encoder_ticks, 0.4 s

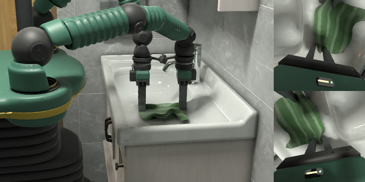R joints -21 75 30 44 -33 68 -124, 570 110 801, 0 -4 -100, 21 98 -4, 27. L joints -10 37 1 121 5 21 -2, 417 121 801, -1 -4 -100, -13 -99 4, 30. Torso joints 613. Base. Camera 134 -1317 1376, 17 93 -33, 98 -18 1
1808,2905,2387,2553,1669,2818,641,27,1933,2472,2054,3428,2107,2291,2026,30,613,0,0,2048

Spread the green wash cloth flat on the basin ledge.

1837,2879,2387,2614,1670,2790,642,8,1898,2474,2047,3424,2109,2293,2055,13,612,0,0,2048
